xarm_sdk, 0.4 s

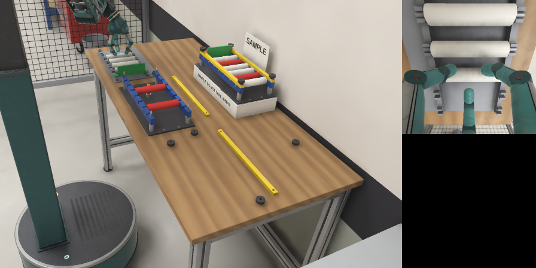R 351 420 49, 0 -6 -100, -87 50 -3, 45, tips 0 -31 152, 26 15 152, -27 16 153. Base. Camera -74 -1238 756, 40 72 -57, 90 -44 7
arm.set_servo_cartesian([351.1, 419.7, 49.0, -178.3, -3.0, -120.0])
arm.set_gripper_position(260)
arm.move_thumb(0.0, -31.1, 152.4)
arm.move_index(26.4, 15.2, 152.2)
arm.move_middle(-26.9, 15.6, 152.6)
base.move(0.0, 0.0, 0.0)

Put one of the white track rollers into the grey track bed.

arm.set_servo_cartesian([350.2, 418.3, 40.7, -178.4, -2.7, -119.8])
arm.set_gripper_position(258)
arm.move_thumb(0.0, -31.4, 152.4)
arm.move_index(26.9, 15.7, 151.9)
arm.move_middle(-27.1, 15.7, 152.7)
base.move(0.1, 0.0, 0.0)
